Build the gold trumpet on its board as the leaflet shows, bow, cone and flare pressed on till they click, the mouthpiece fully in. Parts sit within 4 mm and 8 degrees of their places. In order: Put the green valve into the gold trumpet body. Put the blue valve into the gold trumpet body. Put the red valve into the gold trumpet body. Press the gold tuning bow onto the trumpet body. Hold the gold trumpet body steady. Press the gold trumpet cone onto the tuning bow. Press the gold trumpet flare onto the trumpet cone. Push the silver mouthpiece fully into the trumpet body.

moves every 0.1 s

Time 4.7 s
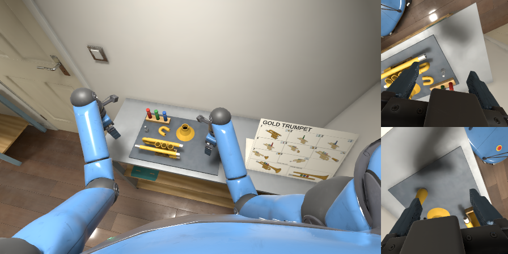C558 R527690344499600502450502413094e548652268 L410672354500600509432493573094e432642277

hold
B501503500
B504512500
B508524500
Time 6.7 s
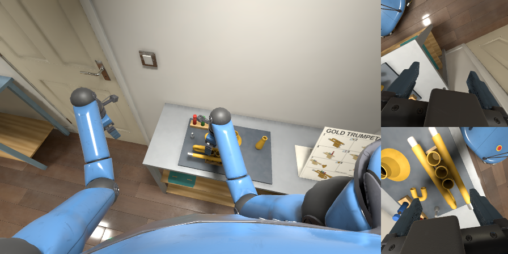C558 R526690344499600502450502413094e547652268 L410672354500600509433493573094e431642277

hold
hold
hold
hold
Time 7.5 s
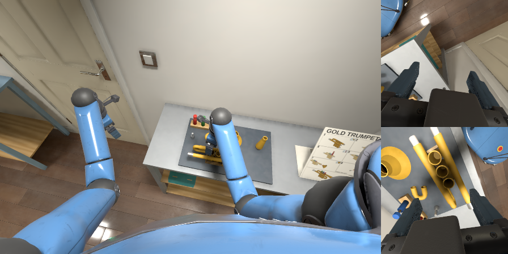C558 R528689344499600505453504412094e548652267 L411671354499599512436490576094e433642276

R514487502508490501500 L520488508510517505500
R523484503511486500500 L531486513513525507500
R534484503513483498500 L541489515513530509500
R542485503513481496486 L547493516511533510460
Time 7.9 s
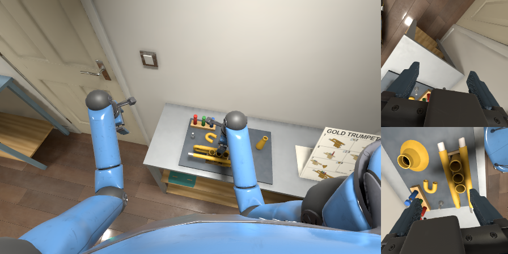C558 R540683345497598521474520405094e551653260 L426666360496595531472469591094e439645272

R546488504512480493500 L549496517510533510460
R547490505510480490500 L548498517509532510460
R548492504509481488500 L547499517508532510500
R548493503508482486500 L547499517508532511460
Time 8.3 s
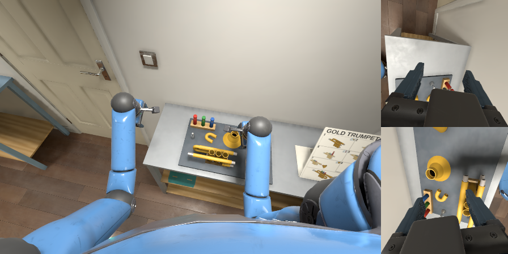C558 R558679347501594535503534406080e552653253 L445666367499590543518458589077e446646270

R549494503506482485500 L548500516508531511464
R549494503505482484500 L549501516507531512500
R548495502503483483500 L549501516507530512500
R548497502502483482500 L549502516507529512500
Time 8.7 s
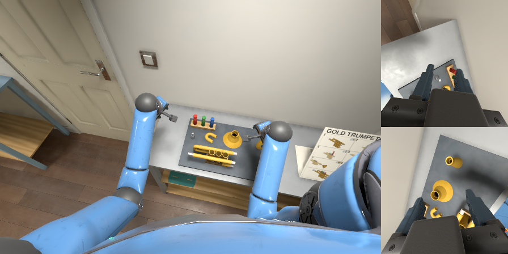C558 R582676349514588545540536416080e552653251 L469666376506585552568458560041e452645271

R547498503501483482500 L548504515507529512500
R545498502499484482500 L548504515507529512500
R545499502498484482500 L548504515507528513500
R544501502497484482500 L548504515507527514500
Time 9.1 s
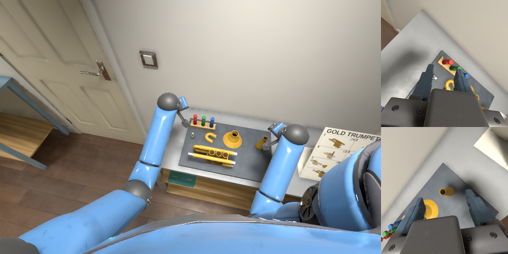C558 R603675350525584549568521430080e553653254 L491668383513581556594471520041e459643276

R540504501495484484500 L548506515506527514500
R535506501494486486500 L547508514505527514500
R525507500495490489500 L544510513504525513500
R514505500497493493500 L539511511503523512500
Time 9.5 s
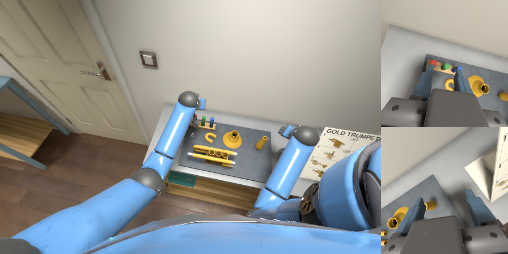C558 R616678350531582548582502443080e555653258 L511672389518581556598492480041e467637283

R505502500 L528510508502517510500
L516508504501510507500
R499500499 L506504501500505503500
L501500500
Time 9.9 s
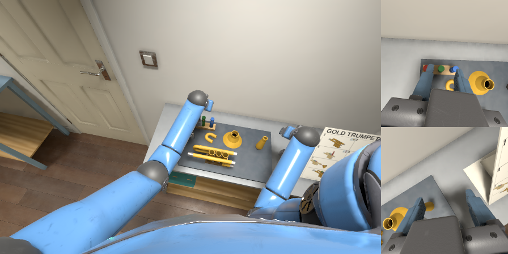C558 R617679350532582548583500445080e555653258 L518675391519582554594501466041e472632287

hold
R500499500
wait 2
L499500500
R499499500
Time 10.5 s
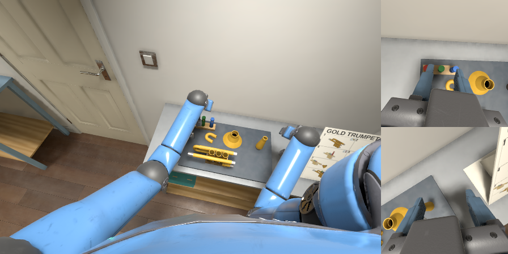C558 R617679350532582548583500445080e555653258 L518675391519582554594500467041e472632287

hold
hold
R500500500
hold
R500502500 L500502500
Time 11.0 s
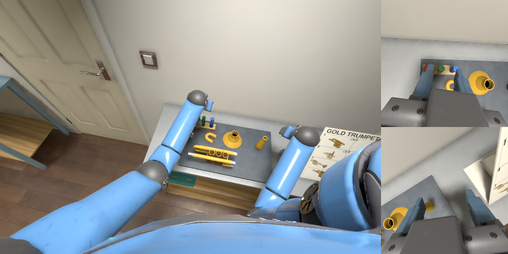C558 R616679350532582548583500445080e555653258 L518675391519582554594500467041e472632287

R500507500e500507501 L500507500e500507500
R500514500e501516501 L500514500e500516500
R500521500e500521500 L500521500e500521500
R500526500e499521499 L500525500e500521500
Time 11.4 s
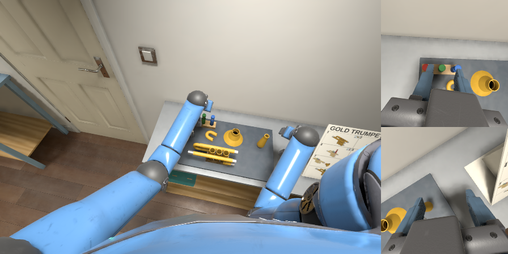C558 R616679350532582548583500445080e556652258 L518676391519582554594500467041e472631287

R500525500e499520499 L500524500e500521500
R500520500e500520500 L500521500e500520500
R500518500e500520501 L500519500e500520500
R500519499e500520501 L500519499e500520500
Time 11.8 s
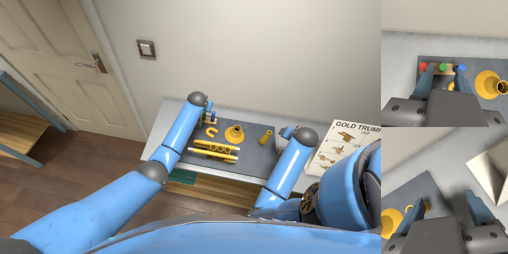C558 R616680350532582548583500445080e555652258 L518677391519582554594500467041e472631287

R500519499e500520500 L499519499e500520500
R500518500e500520501 L500518500e500520500
R500513500e501520502 L500513500e500520501
R500506500e501512502 L500506500e500512500
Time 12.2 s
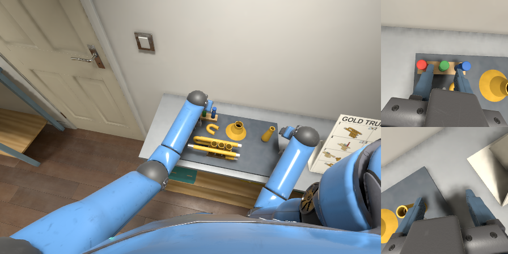C558 R616678350532582548583500445080e555652258 L518675391519582554594500467041e472631287

L500500500
hold
hold
hold
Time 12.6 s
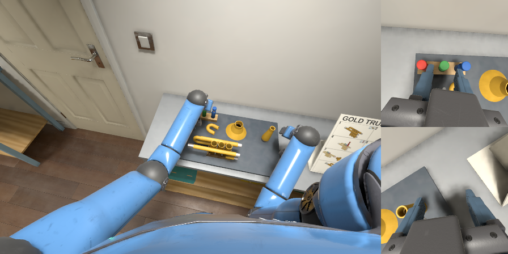C558 R617678350532582548583500445080e556653258 L518675391519582554594500467041e472632287

L500503501
L501506503
L502509506
L503512508
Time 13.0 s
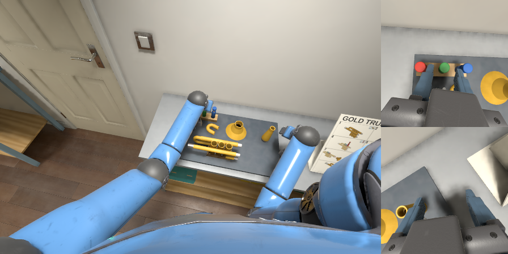C558 R617678350532582548583500445080e556653258 L518678393519582554594500467041e472631289

L503514509
L503514508500500500475
L502509506
L501506503
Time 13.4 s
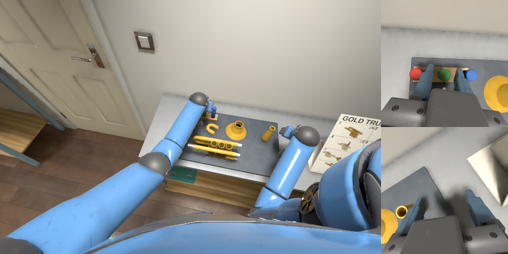C558 R617678350532582548583500445080e556653258 L519683396519582554594500467041e474627292

hold
L500500500
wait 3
L500500500500500500494
hold
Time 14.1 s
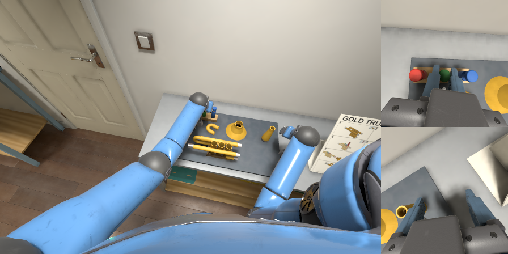C558 R617678350532582548583500445080e556653258 L519684396519582554594500467020e474626293

hold
L500495500
L500489499
L501478497501500499500
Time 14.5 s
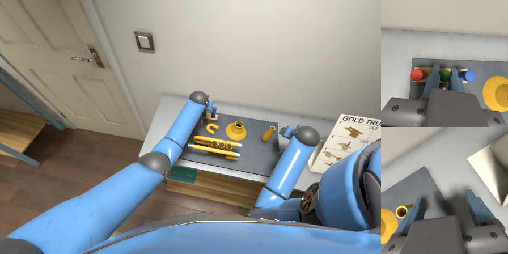C558 R617679350532582548583500445080e556653258 L519680396519582554594500467020e474627292

L502468493503501499500
L504464480505501498500
L505465466505501497500
L506469458504502498500
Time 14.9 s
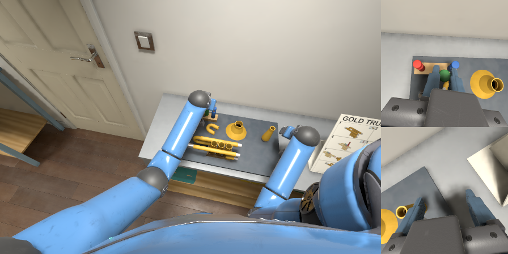C558 R617679350532582548583500445080e556653258 L521665385523577559594499465020e471635283

L507474454503503499500
L508479451501503500500
L508482450499504500500
L508485449498504500500
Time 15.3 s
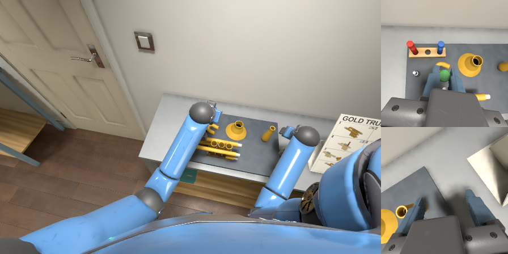C558 R617678350532582548583500445080e556653258 L525656364526576559592499460020e469643270

L508488449497504501500
L507495451495505503500
L506503455494505504500
L504508471496503503500
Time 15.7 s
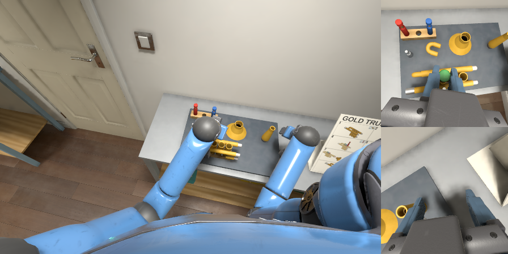C558 R617678350532582548583500445080e556653258 L528654344527581552589500454020e468647261

L502509488
L501506498
L500503500499500500500
hold
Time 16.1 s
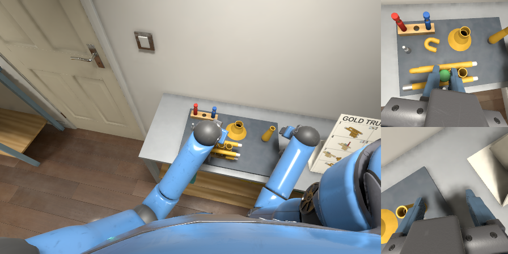C558 R617678350532582548583500445080e556653258 L528657342526582551589500454020e467647259

hold
L500501500
L500504500
L500509500
L500515500
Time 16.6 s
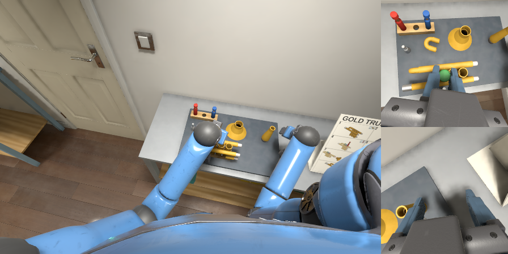C558 R617678350532582548583500445080e556653258 L528659342526582551589500454020e467648258

L500524499
L500531499
L500531500
L499527500
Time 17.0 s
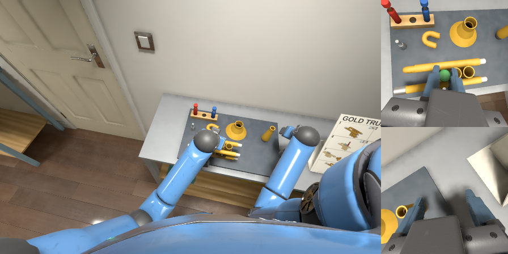C558 R617678350532582548583500445080e556653258 L528671342526582551589500454020e464649255

L499517500
L500508499500500501510
L500503500500500501508
L500501500500500500500
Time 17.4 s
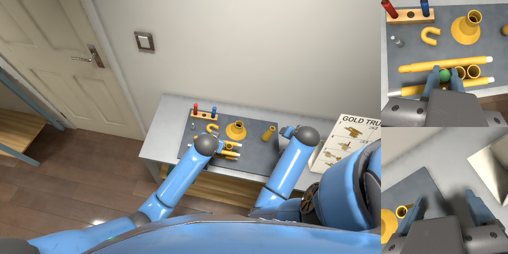C558 R617678350532582548583500445080e556653258 L528676342526582551589501454020e463650254

hold
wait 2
L500499500
hold
hold
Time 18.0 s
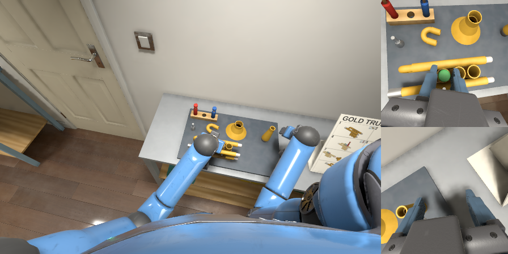C558 R617678350532582548583500445080e556653258 L528676342526582551589500454028e463650254

hold
L499496497
L497490496501500500500
L496479501503500498500
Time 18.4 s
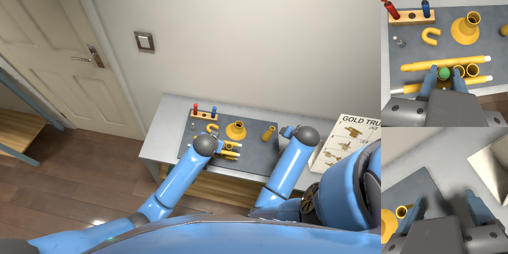C558 R617678350532582548583500445080e556653258 L527673341526581552589501454028e462650253

L496471511505500495512
L498477528506500496500
L501489544505499497500
L503498552
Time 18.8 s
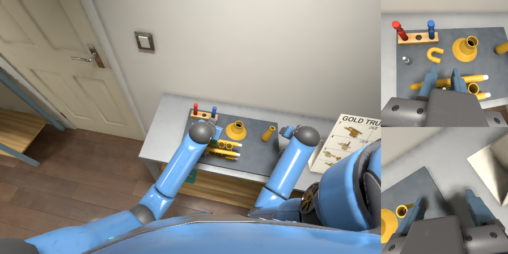C558 R617678350532582548583500445080e556653258 L527665356530576558589499455032e464648259

L503503552
L503506551500500501500
L503509549499500502500
L504512545497500502500
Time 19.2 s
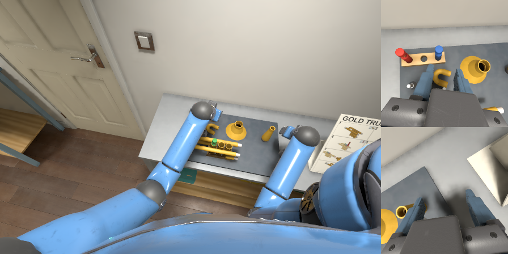C558 R617678350532582548583500445080e556653258 L528668378529577557589500455040e470640275

L505514540495501503500
L504513528495501503500
L503510516496500502500
L501506507498500501500
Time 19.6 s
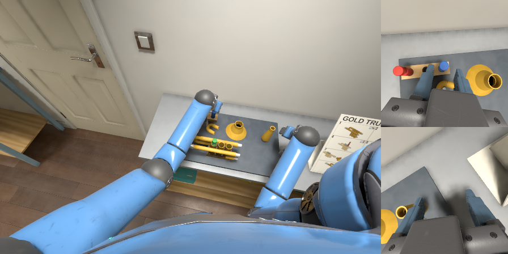C558 R616679350532582548583500445080e555653258 L529674389527582551589500454040e475630288

hold
hold
hold
L501502501
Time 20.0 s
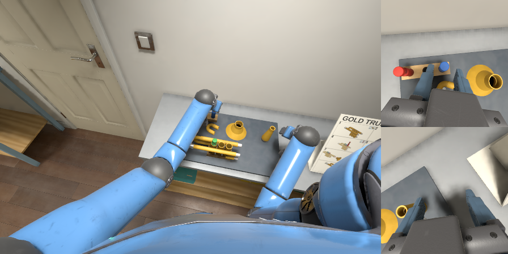C558 R617678350532582548583500445080e556653258 L529674389527582551589500454040e476629289

L502505503
L504508506
L505512508
L505513508
